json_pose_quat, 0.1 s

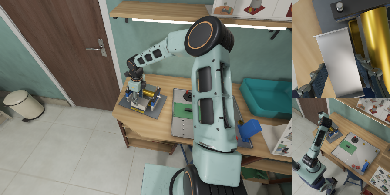R 493 269 108, 0 0 -100, 96 -28 0, 59. Base. Camera -4 146 737, 63 9 -77, 14 -99 0
{"arm": {"position": [0.493, 0.269, 0.108], "rotation": [0.000, -0.801, -0.599, 0.000], "gripper": 0.059}, "base": [0.000, 0.000, 0.000]}

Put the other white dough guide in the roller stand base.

{"arm": {"position": [0.493, 0.269, 0.107], "rotation": [-0.001, -0.801, -0.599, 0.002], "gripper": 0.049}}
